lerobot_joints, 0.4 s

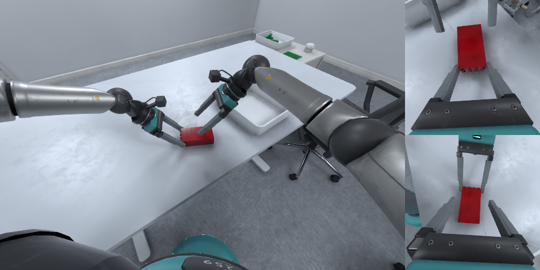R joints 66 13 -67 67 -81 77 -65, 438 100 85, -23 62 -75, 94 34 0, 80. L joints 82 66 -111 102 -61 33 -59, 411 163 23, 21 -62 -76, -95 -33 0, 63. Torso joints 159. Camera 85 16 454, 62 13 -77, 21 -98 0
{"right_j1.pos": 66.1, "right_j2.pos": 13.3, "right_j3.pos": -66.8, "right_j4.pos": 66.7, "right_j5.pos": -81.2, "right_j6.pos": 76.9, "right_j7.pos": -65.2, "right_grip.pos": 100, "left_j1.pos": 82.2, "left_j2.pos": 65.5, "left_j3.pos": -111.1, "left_j4.pos": 101.9, "left_j5.pos": -61.1, "left_j6.pos": 33.4, "left_j7.pos": -58.8, "left_grip.pos": 79, "t1.pos": 159.4}

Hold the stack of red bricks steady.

{"right_j1.pos": 63.8, "right_j2.pos": 12.6, "right_j3.pos": -67.9, "right_j4.pos": 65.9, "right_j5.pos": -82.4, "right_j6.pos": 74.6, "right_j7.pos": -66.6, "right_grip.pos": 100, "left_j1.pos": 82.1, "left_j2.pos": 65.5, "left_j3.pos": -111.0, "left_j4.pos": 101.8, "left_j5.pos": -60.9, "left_j6.pos": 33.4, "left_j7.pos": -58.9, "left_grip.pos": 65, "t1.pos": 159.4}
